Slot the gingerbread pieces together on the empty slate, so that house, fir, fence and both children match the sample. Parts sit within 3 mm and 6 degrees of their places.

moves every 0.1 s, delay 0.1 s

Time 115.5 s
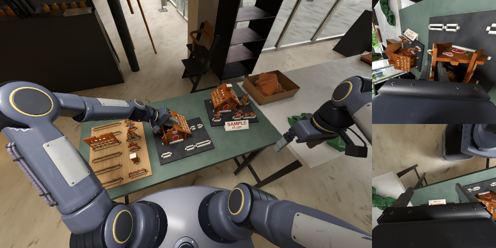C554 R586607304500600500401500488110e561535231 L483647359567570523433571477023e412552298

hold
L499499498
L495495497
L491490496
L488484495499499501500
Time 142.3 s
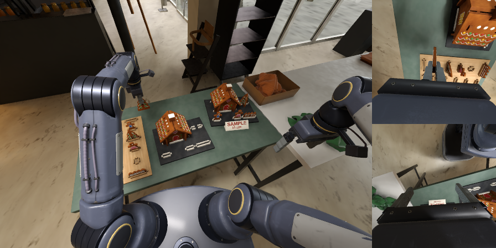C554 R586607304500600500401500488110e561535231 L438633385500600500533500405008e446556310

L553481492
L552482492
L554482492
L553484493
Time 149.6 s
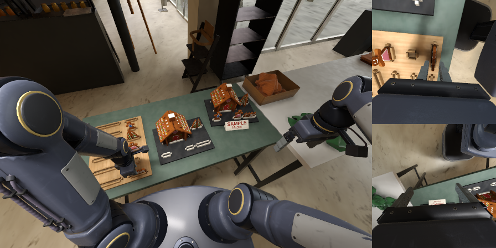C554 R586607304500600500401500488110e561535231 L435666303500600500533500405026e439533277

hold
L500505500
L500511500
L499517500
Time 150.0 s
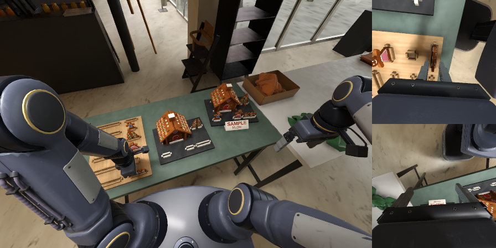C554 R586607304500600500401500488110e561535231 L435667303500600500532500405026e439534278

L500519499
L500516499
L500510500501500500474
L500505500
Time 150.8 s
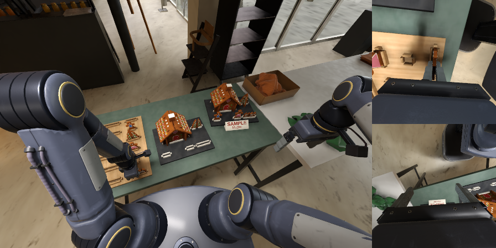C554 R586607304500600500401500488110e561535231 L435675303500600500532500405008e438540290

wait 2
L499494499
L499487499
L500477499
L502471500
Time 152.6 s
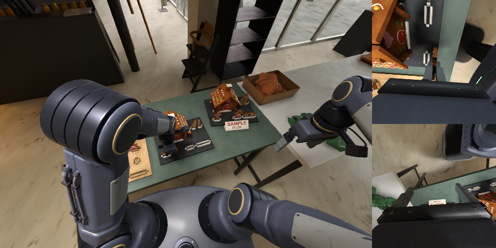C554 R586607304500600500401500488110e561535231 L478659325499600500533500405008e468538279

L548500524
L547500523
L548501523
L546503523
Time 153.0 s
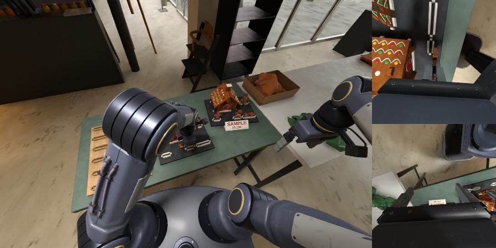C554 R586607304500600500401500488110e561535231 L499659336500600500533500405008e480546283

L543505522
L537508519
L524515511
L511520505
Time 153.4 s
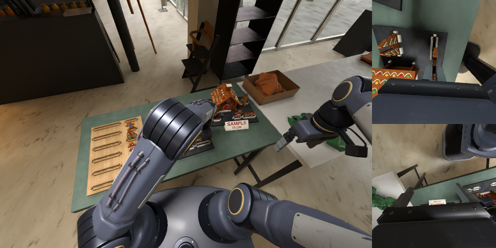C554 R586607304500600500401500488110e561535231 L517662345500600500533500405008e490556288

L502517501
L500512500
L499506499
hold
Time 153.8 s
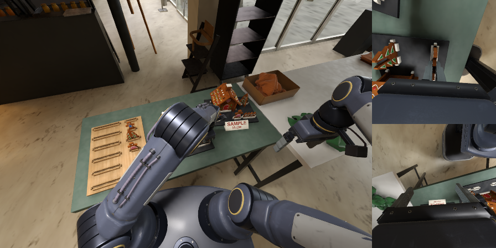C554 R586607304500600500401500488110e561535231 L520669346500600500533500405008e493561291

hold
hold
L499503499
L499507499
L499510499
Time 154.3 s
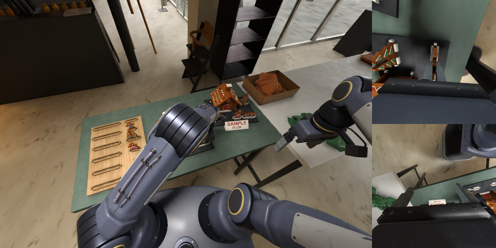C554 R586607304500600500401500488110e561535231 L520670346500600500532500405008e494562292

L499511499
L499510499
L499508499
L499504499
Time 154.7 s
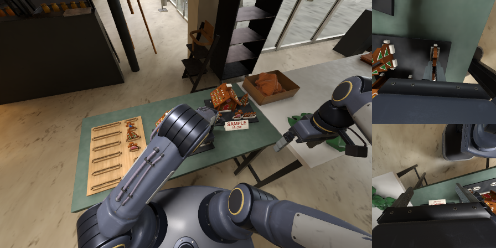C554 R586607304500600500401500488110e561535231 L520675346500600500533500405008e495564293

hold
hold
L499502499500500500515
hold
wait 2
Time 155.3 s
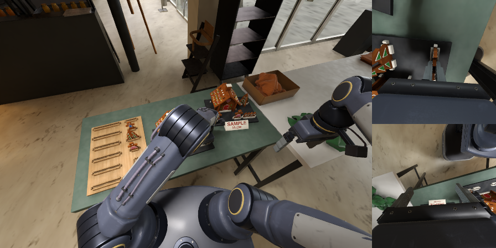C554 R586607304500600500401500488110e561535231 L520675346500600500533500405008e495565294

hold
hold
L499496499
L500491499
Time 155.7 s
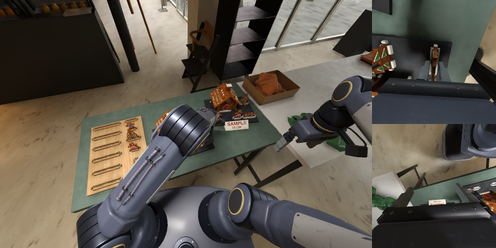C554 R586607304500600500401500488110e561535231 L520676346500600500533500405023e495565294

L500480499500500500504
L499468499
L499458499
L499451499
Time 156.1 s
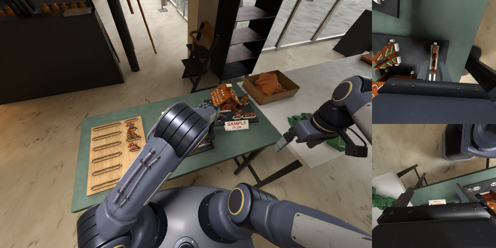C554 R586607304500600500401500488110e561535231 L520666346500600500532500405027e493561291

L494449499
L485451498
L472461496
L459472495
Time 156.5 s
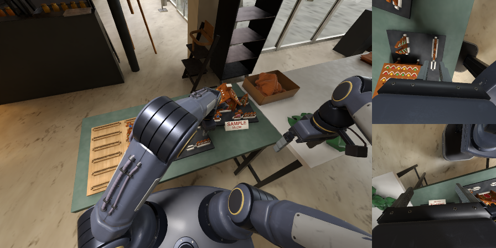C554 R586607304500600500401500488110e561535231 L516646346500600500533500405027e487551285

L450481495
L447488495
L445492494
L445496495
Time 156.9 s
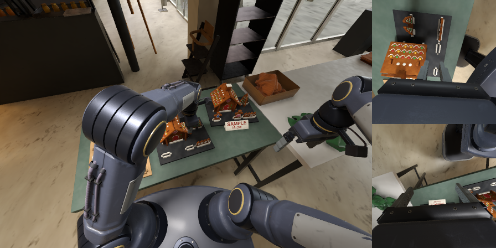C554 R586607304500600500401500488110e561535231 L496639344500600500533500405027e474541280

L445498494
L446499494
L445500494
L444501495
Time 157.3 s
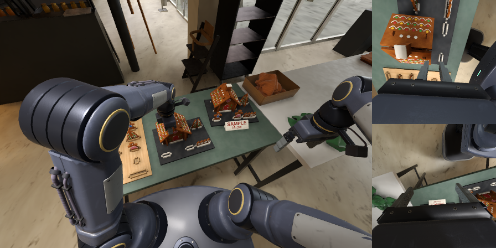C554 R586607304500600500401500488110e561535231 L473638342500600500533500405027e462536278

L444502495
L446503495
L446504494
L447505494
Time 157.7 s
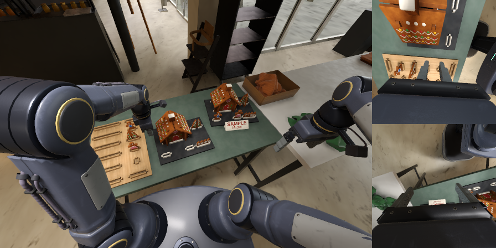C554 R586607304500600500401500488110e561535231 L450639340500600500533500405027e450534277

L446508495
L448512495
L457519495
L473526496
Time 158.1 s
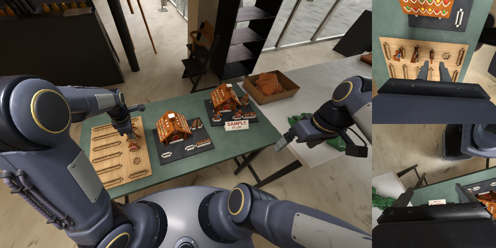C554 R586607304500600500401500488110e561535231 L428644338500600500533500405027e440534279

L489529498
L497527499
L499520499
L500513499
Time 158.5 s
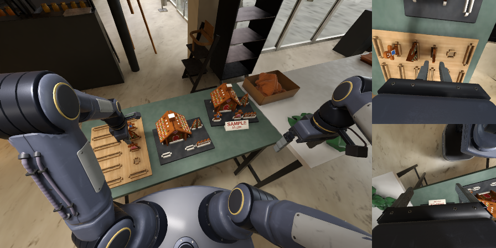C554 R586607304500600500401500488110e561535231 L423655337500600499533500405027e438538286

L500507499
hold
hold
hold
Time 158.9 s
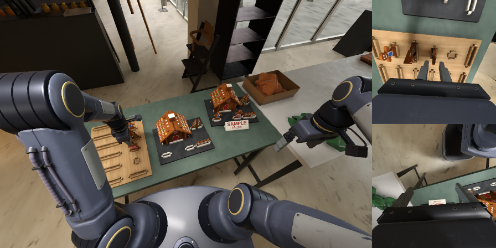C554 R586607304500600500401500488110e561535231 L423658337500600500533500405027e438539289

L500504499
L500510499
L500517499
L500520500
L499517499
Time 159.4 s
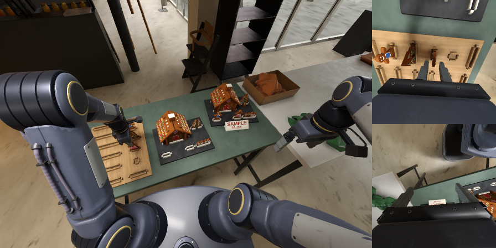C554 R586607304500600500401500488110e561535231 L423662337500600500533500405027e438541292

L500510499501500500474
L500504499
L500501499
hold
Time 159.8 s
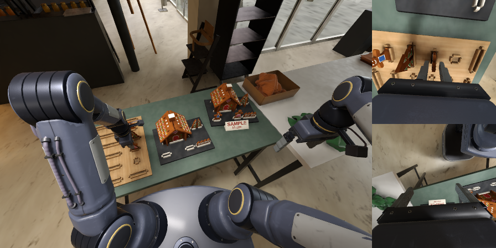C554 R586607304500600500401500488110e561535231 L423667337500600500533500405027e438544296

hold
hold
hold
hold
L500494499
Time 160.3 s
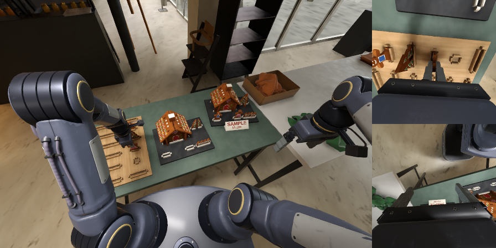C554 R586607304500600500401500488110e561535231 L423667337500600500533500405008e438544296

L500486499
L500472499
L501462499
L508458499
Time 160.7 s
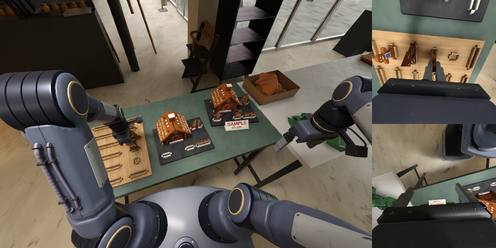C554 R586607304500600500401500488110e561535231 L423659337500600501533501405008e438541291

L518459500
L532464500
L544469500
L551475500
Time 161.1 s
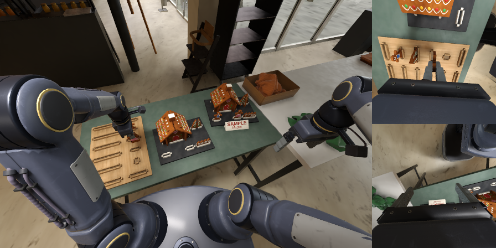C554 R586607304500600500401500488110e561535231 L433643338500600501533501405008e441534279

L553478501
L554480501
L555481501
L554483500
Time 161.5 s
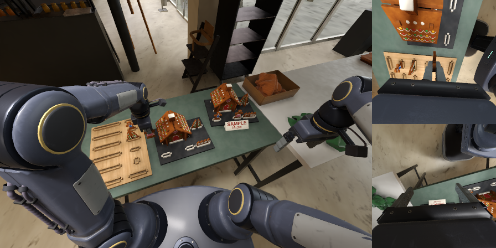C554 R586607304500600500401500488110e561535231 L456634338499600501533501406008e449532273

L554484500
L554487501
L555491501
L555499500
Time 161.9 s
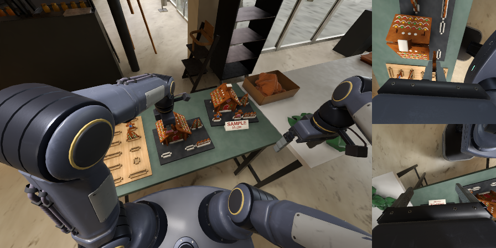C554 R586607304500600500401500488110e561535231 L479628339499600500533501406008e459533272

L553508500
L541525501
L528540500500500499500
L514551500
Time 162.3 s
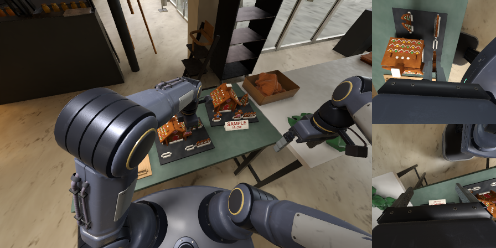C554 R586607304500600500401500488110e561535231 L499635340499600500533500405008e472538275

L503552500
L498547499
L498538499
L498526499
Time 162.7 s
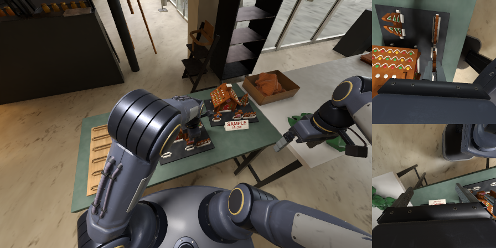C554 R586607304500600500401500488110e561535231 L501655340500600500533500405008e480545283

L498515499
L499506499
L499502499
hold
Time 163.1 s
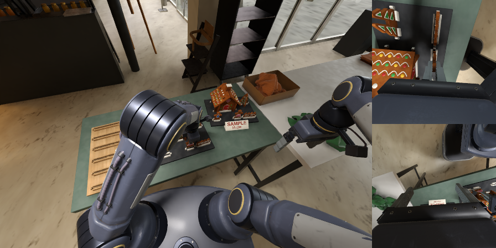C554 R586607304500600500401500488110e561535231 L501662340500600500533500405008e482549286

hold
L499503499
L499507499
L499510499
L499511499
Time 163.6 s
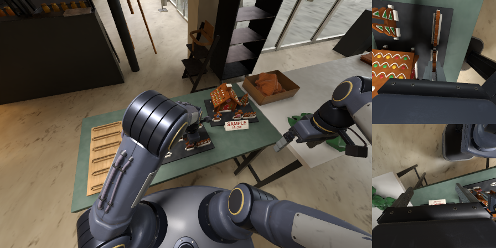C554 R586607304500600500401500488110e561535231 L501664340500600500533500405008e483549287

L499511499
L499508499
L499504499
hold
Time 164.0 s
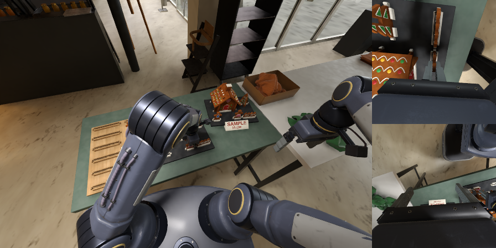C554 R586607304500600500401500488110e561535231 L501668340500600500533500405008e484551289

hold
L499502499500500500514
hold
hold
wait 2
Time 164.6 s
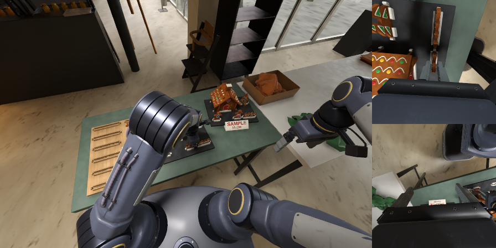C554 R586607304500600500401500488110e561535231 L501668340500600500533500405022e484552289

hold
L499495500
L499490500
L500479499500500500504
L500466499
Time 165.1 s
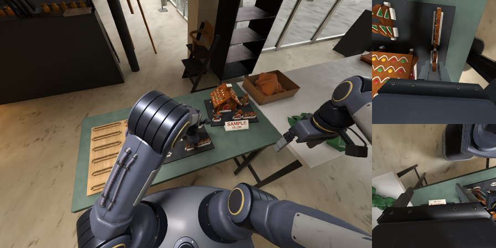C554 R586607304500600500401500488110e561535231 L501666340500600500533500405022e483551289

L500453499
L499446499
L492447502
L480454506
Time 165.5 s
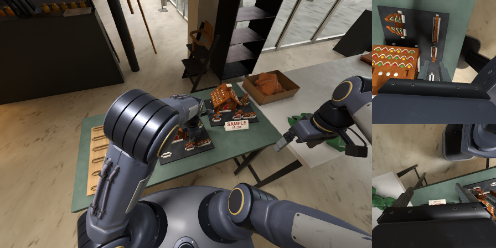C554 R586607304500600500401500488110e561535231 L501648340500600500533500405026e478543281

L465465511
L454478515
L447488518
L445496519
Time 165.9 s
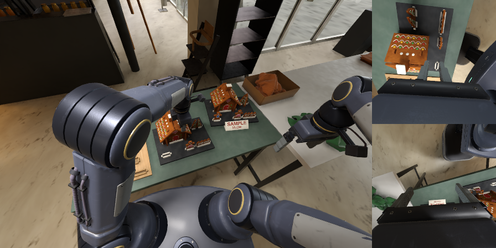C554 R586607304500600500401500488110e561535231 L488633344500600500533500405026e468538278

L445501519
L445504519
L445505519
L445506519
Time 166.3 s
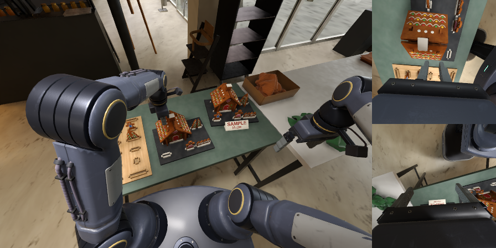C554 R586607304500600500401500488110e561535231 L466633352500600500533500405026e458538284

L445506518
L445506518
L445507518
L446509518
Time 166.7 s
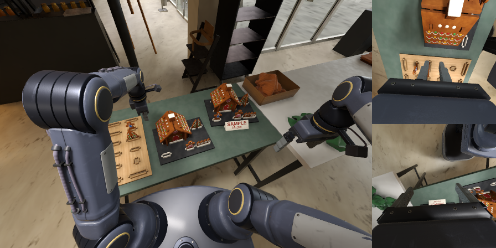C554 R586607304500600500401500488110e561535231 L443636360500600500533500405026e449541291

L447512518
L449515518
L455522515
L470529509
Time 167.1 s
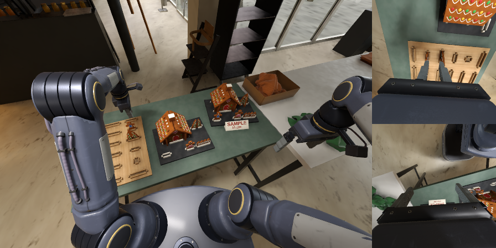C554 R586607304500600500401500488110e561535231 L420641369500600499533499405026e440548301

L483533505
L494529502
L499523499
L501515499
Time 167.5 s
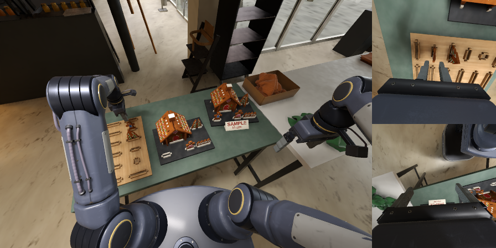C554 R586607304500600500401500488110e561535231 L412654371500600499533500405026e435555308

L500508499
hold
hold
hold
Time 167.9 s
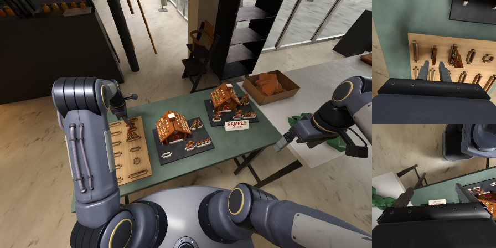C554 R586607304500600500401500488110e561535231 L412658371500600500533500405026e435557310

L500504499
L500510499
L500517499
L500520499
